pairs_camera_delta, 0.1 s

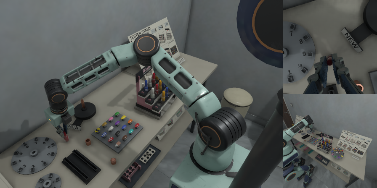R -351 171 921, -19 64 74, 61 -51 60, 13. Base. Camera 796, 0 -76 -65

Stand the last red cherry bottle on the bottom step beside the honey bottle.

position x=+0 y=-12 z=-10 rotation rx=+0.0 ry=-0.1 rz=+0.0 grip=-5 | base forward=+0 left=+0 turn_left=+0.0
